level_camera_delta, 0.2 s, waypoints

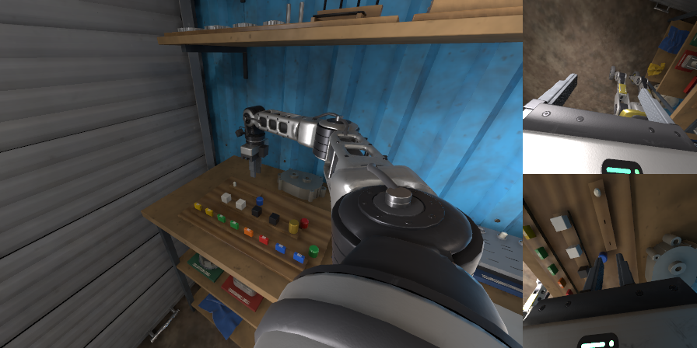R -21 380 621, 0 100 0, 53 0 85, 24. L -413 154 -186, 0 100 0, 53 0 85, 110. Base. Head -58 32. Camera 508, 0 53 85, 100 0 0

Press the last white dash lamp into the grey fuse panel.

R501500500500500500500 L501500500500500500500 B549500499 E501500
